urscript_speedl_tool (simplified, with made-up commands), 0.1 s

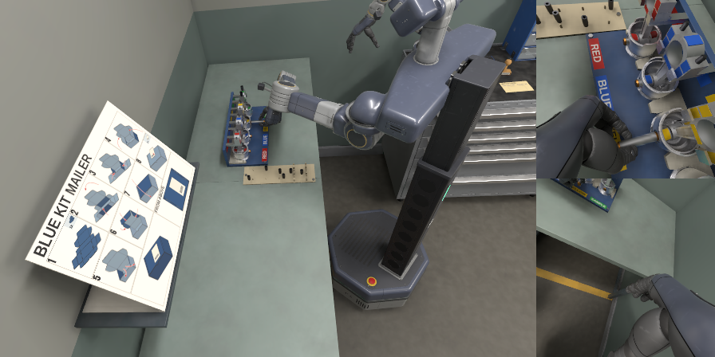R 354 832 1422, 25 97 -7, -93 26 27, 96, tips 15 -12 123, 21 106 124, 4 106 125, -13 107 122, -28 104 102. L -127 1032 1204, -56 71 42, -1 -51 86, 2, tips 15 -34 124, 16 -58 125, 7 -45 63, -10 -43 56, -22 -42 51. Base. Camera 1074, -7 77 64, 100 9 0

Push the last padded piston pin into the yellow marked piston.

right: speedl(in_tool([0.000, 0.000, 0.000, 0.00, 0.00, 0.00]), a=5)
right: rq_move(0)
right: set_thumb([0.000, 0.000, 0.000])
right: set_index([0.000, 0.000, 0.000])
right: set_middle([0.000, 0.000, 0.000])
right: set_ring([0.000, 0.000, 0.000])
right: set_little([0.000, 0.000, 0.000])
left: speedl(in_tool([-0.011, -0.002, 0.000, 0.00, 0.00, 0.00]), a=5)
left: rq_move(255)
left: set_thumb([-0.004, 0.031, 0.001])
left: set_index([-0.009, -0.025, 0.007])
left: set_middle([0.000, 0.000, 0.000])
left: set_ring([0.000, 0.000, 0.000])
left: set_little([0.000, 0.000, 0.000])
set_base([0.000, 0.000, 0.00])
